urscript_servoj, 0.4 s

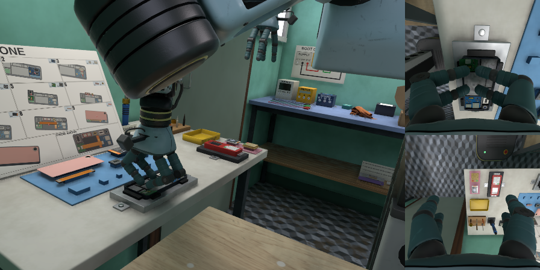R joints -9 126 16 130 122 -72 -47, 355 -270 1122, 0 0 -100, 0 100 0, 112, tips 19 -66 131, 19 66 131, -19 66 131, -19 -66 131. L joints 33 59 -66 118 -127 80 58, 355 220 843, 0 0 -100, 100 2 0, 7, tips 19 11 109, 19 -12 109, -19 -12 109, -19 12 109. Torso joints 775. Base. Camera -9 659 1119, 49 -83 -26, -84 -53 11
servoj([-0.1523, 2.2001, 0.2865, 2.2722, 2.1221, -1.2510, -0.8192]) # right
rq_move(0) # right
set_thumb([0.019, -0.066, 0.131]) # right
set_index([0.019, 0.066, 0.131]) # right
set_middle([-0.019, 0.066, 0.131]) # right
set_ring([-0.019, -0.066, 0.131]) # right
servoj([0.5773, 1.0224, -1.1438, 2.0665, -2.2095, 1.3998, 1.0044]) # left
rq_move(239) # left
set_thumb([0.019, 0.011, 0.109]) # left
set_index([0.019, -0.012, 0.109]) # left
set_middle([-0.019, -0.012, 0.109]) # left
set_ring([-0.019, 0.012, 0.109]) # left
set_torso([0.775])
set_base([0.000, 0.000, 0.0000])

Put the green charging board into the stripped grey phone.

servoj([0.5394, 1.0881, -1.1280, 2.1150, -2.1698, 1.3204, 0.9822]) # left
rq_move(227) # left
set_thumb([0.019, 0.014, 0.109]) # left
set_index([0.019, -0.014, 0.109]) # left
set_middle([-0.019, -0.015, 0.109]) # left
set_ring([-0.019, 0.015, 0.109]) # left
set_base([0.000, 0.000, -0.0001])
